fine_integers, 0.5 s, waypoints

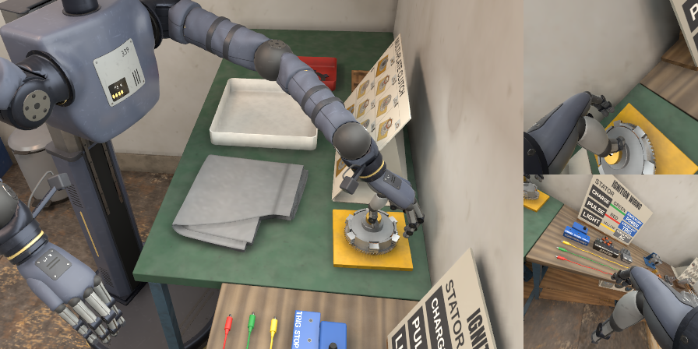R 416 -448 1051, 0 0 -100, 100 0 0, 96, tips 15 -12 123, 21 106 124, 4 106 125, -13 107 122, -28 104 102. L 763 55 933, 0 0 -100, -99 -16 0, 51, tips 19 -17 124, 23 -82 126, 6 -83 125, -10 -40 66, -22 -40 60. Camera 893 -688 1705, -39 65 -65, 87 49 -4
41609,-44816,105089,-22198,-22200,-6,9600,1493,-1203,12306,2112,10564,12424,394,10632,12533,-1255,10668,12163,-2816,10435,10223,76264,5545,93338,-23896,20384,39,5085,1920,-1665,12439,2341,-8245,12562,594,-8257,12518,-995,-4033,6579,-2171,-3957,5952

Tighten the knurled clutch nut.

41508,-44747,105173,-22203,-22214,-8,9600,1492,-1200,12307,2113,10562,12425,393,10631,12533,-1256,10666,12164,-2816,10434,10224,74213,7024,93250,-23904,20367,36,6183,1528,-647,12448,2339,-8263,12563,591,-8244,12515,-995,-4034,6574,-2141,-3952,5901
